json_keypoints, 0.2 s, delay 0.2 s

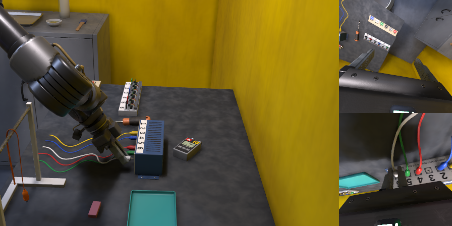R 465 -259 843, 54 -15 -83, 26 96 0, 12. L 444 390 1301, 0 0 -100, 0 100 0, 110. Camera 310 -1277 1533, 24 85 -46, 97 -25 4
{"right": {"points": [399.7, -240.8, 942.3, 460.5, -274.6, 843.1, 469.1, -243.3, 843.0]}, "left": {"points": [443.7, 390.4, 1421.3, 443.7, 455.4, 1301.3, 443.7, 325.4, 1301.3]}}

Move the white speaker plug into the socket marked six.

{"right": {"points": [407.3, -242.9, 942.0, 469.6, -270.6, 842.7, 474.9, -251.3, 842.7]}, "left": {"points": [443.9, 390.3, 1421.2, 443.8, 455.3, 1301.2, 443.9, 325.3, 1301.2]}}
